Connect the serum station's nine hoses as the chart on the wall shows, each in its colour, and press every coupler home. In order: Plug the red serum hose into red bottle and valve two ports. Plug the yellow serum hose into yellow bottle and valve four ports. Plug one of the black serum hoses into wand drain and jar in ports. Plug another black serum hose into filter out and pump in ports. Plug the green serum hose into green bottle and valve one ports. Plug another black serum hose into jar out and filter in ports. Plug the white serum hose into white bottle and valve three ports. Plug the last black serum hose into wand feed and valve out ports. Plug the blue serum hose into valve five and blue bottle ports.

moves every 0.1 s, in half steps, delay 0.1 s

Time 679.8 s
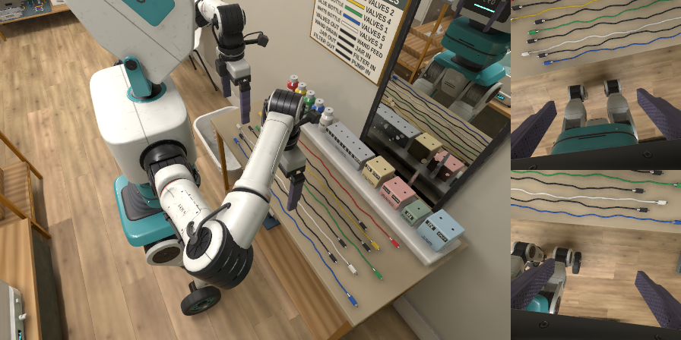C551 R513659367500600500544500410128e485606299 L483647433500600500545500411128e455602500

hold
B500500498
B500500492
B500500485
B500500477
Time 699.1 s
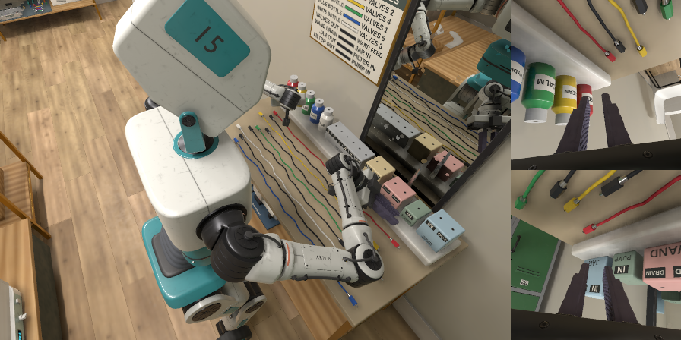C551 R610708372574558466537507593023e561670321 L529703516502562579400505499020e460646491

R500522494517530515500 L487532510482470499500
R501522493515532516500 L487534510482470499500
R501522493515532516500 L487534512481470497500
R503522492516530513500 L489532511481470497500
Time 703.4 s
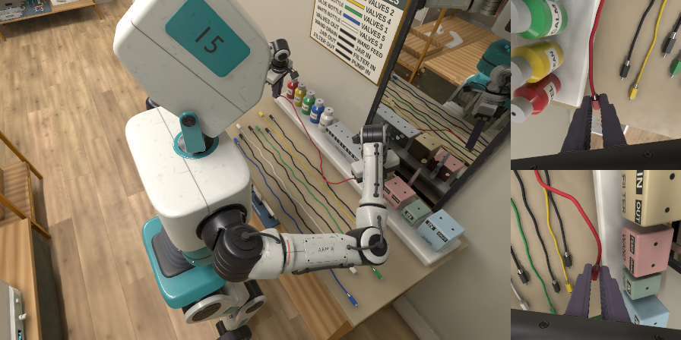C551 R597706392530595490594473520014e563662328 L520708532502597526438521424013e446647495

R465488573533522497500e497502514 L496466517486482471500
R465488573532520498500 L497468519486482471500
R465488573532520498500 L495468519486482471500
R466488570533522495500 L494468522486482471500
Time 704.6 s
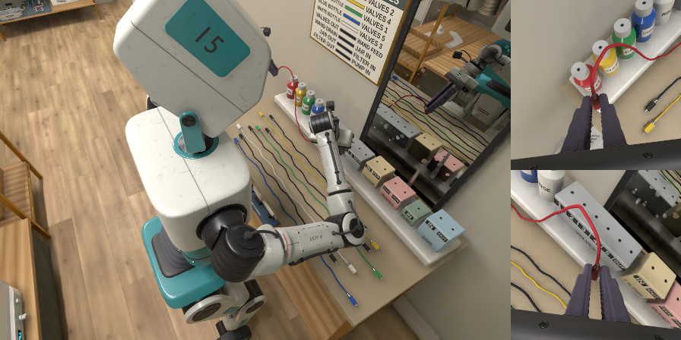C551 R573698439544581539585476453014e554672344 L519688545557582511491519402013e420646496

R475496571533520495500 L523500514486482471500
R489500574533520495500e469514534 L524504512488482470500
R506504573533522495500 L526504507488482470500
R532510563533520495500 L529506508489484472500
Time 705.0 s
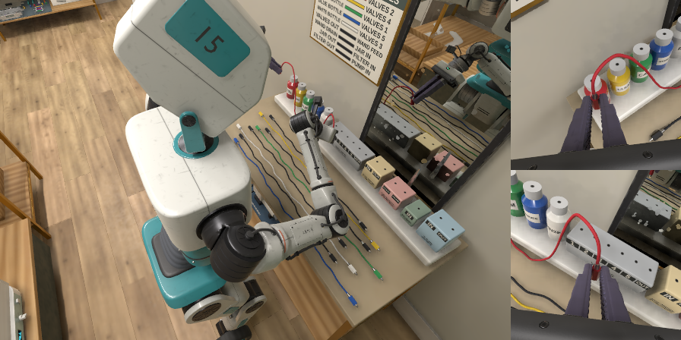C551 R568697454554569549575488435014e547676352 L524688548572569512508510401013e416648495

R551516553529518497500 L535506512488486477500
R561512549518510497500 L548506513492490486500
R557508546 L558506511498496494500
R544504534502500499500 L551504509
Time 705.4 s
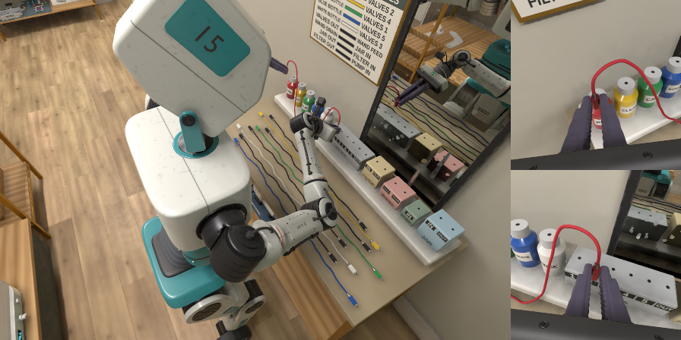C551 R577699467562558554566500425014e541677358 L532689551581557515519500402013e418651495

R531500522 L535500505
R517498510 L516500502
hold
R502500499
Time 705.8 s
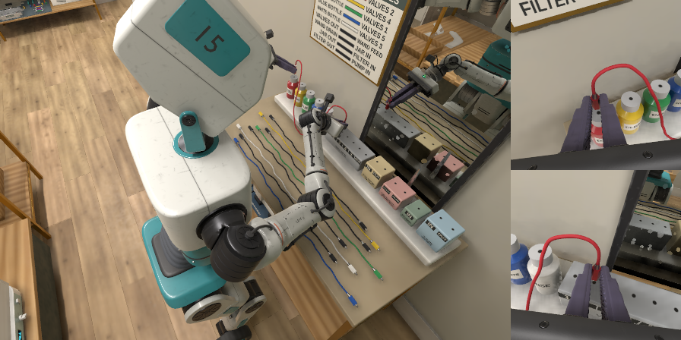C551 R584700473562557554566500425014e540674362 L541690552581556516519500402013e427653495

L500500500
hold
hold
R500500500
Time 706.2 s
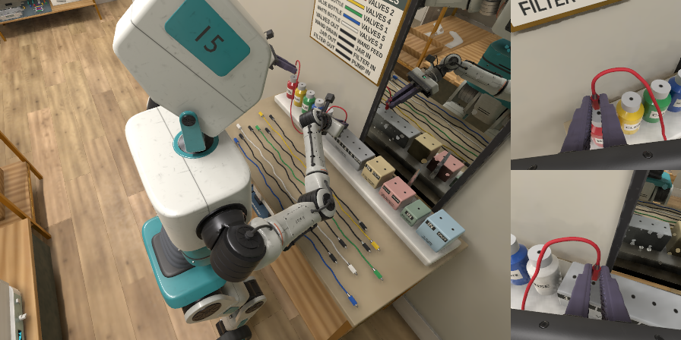C551 R584700473562557554566500425014e540674362 L541690552581556516519500402013e427653495

hold
hold
hold
R500506500 L500508500
R499512498 L501518497
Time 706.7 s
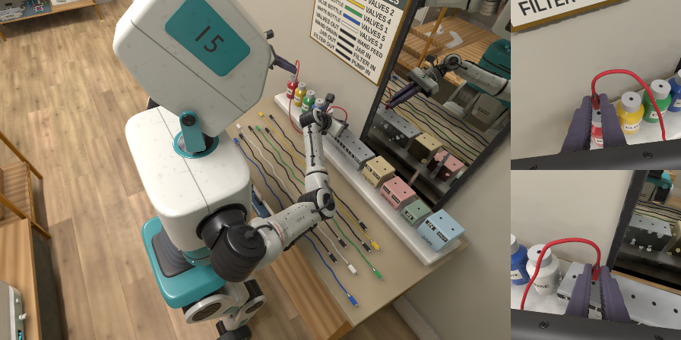C551 R584700473562557554566500425014e540674362 L541690552581556516519500402013e427653495

R497516499 L501518497e501498502
R500514500 L502512499
R500514500 L501510502
R500514500 L500516500
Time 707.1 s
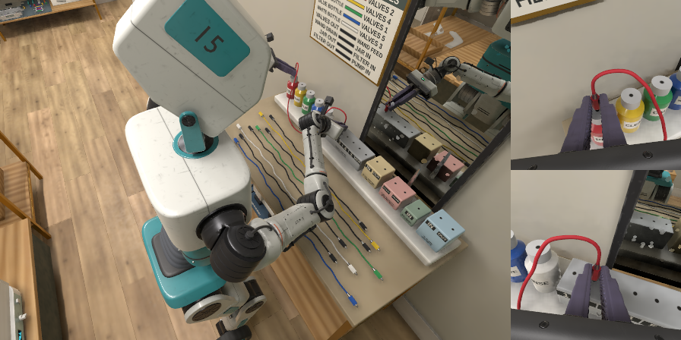C551 R584703473562556554566500425014e540675362 L541693552581556516519500402013e427653495

R500514500
hold
hold
hold
R500522500e504498498 L503516501
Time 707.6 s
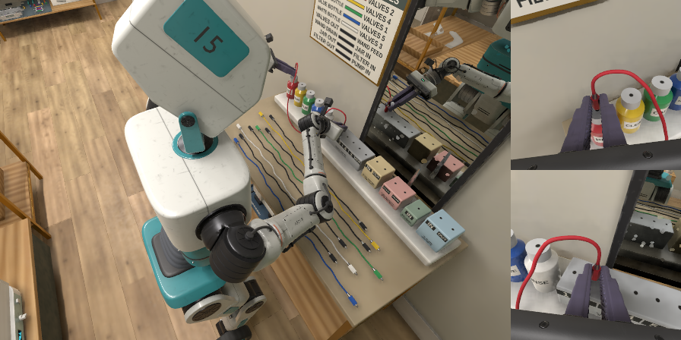C551 R584703473563556555566500425014e539676362 L541693552582555516519500402013e426654495

R500532500e501502497
R500538500
R500538500
R500536500
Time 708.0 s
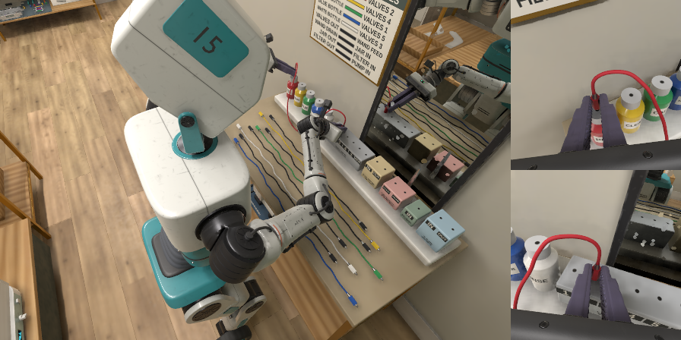C551 R584705473563554555566500425014e539676361 L541693552582555516519500402013e427654495

R502534499 L503516501
R502524499
R500514500
R500508500
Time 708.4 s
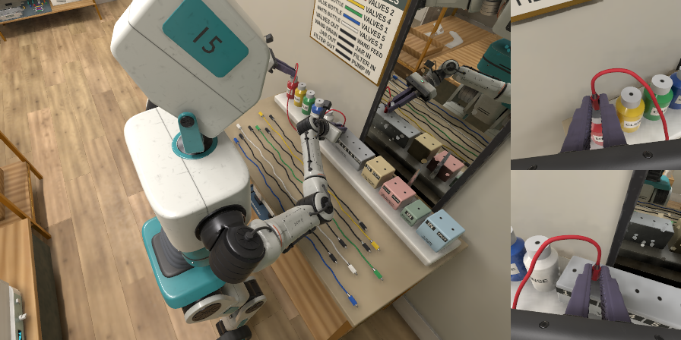C551 R584705473564554555566500425014e540676361 L541694552582556516519500402013e427654495

R500504500
R500502500
hold
hold
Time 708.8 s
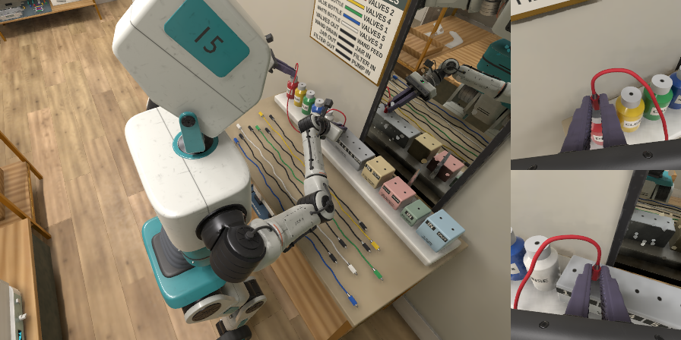C551 R584705473562556554566500425014e540675361 L541694552581556516519500402013e426654495

L503506501
L503500501
R500502500
hold
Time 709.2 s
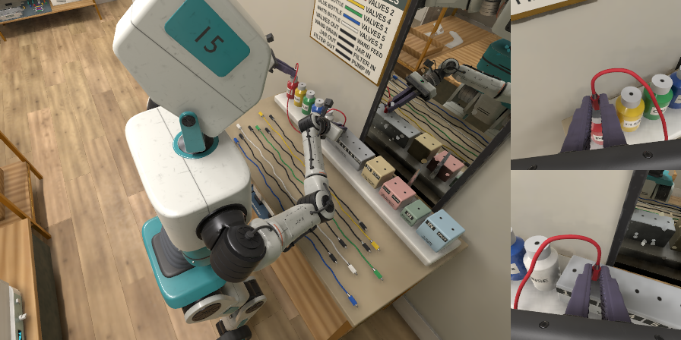C551 R584705473562556554566500425014e540675361 L541694552581557516519500402013e427654495

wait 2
L503504501
L503508501
L503510501
L503512501
